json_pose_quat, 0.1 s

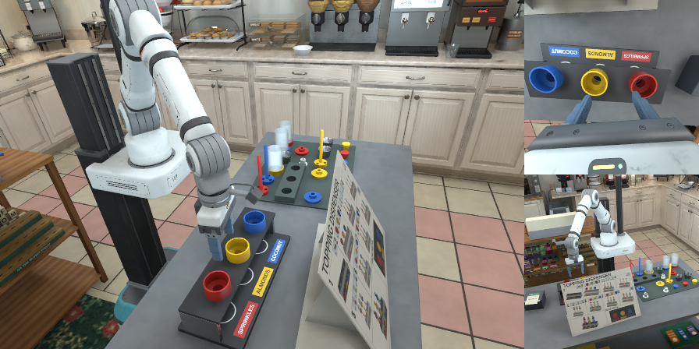R 508 -347 167, 0 0 -100, 13 -99 0, 74. Base. Camera 799 -819 690, -31 78 -54, 94 33 -6
{"arm": {"position": [0.508, -0.347, 0.167], "rotation": [0.001, -0.998, -0.066, -0.001], "gripper": 0.074}, "base": [0.000, 0.000, 0.000]}

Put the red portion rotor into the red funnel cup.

{"arm": {"position": [0.500, -0.295, 0.174], "rotation": [0.003, -0.998, -0.066, 0.000]}}
